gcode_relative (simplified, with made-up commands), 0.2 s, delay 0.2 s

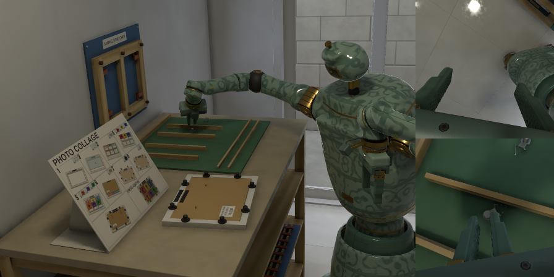R 455 -668 62, -14 -56 -81, -97 24 1, 16. L 401 363 131, 1 0 -100, -42 -91 0, 86. Base. Camera 1357 1347 791, -41 -84 -35, -89 45 -6

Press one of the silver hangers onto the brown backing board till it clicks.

T1 G91 G1 X-2.6 Y-6.9 Z-9.9 A0.0 B0.0 C0.5 S16.1
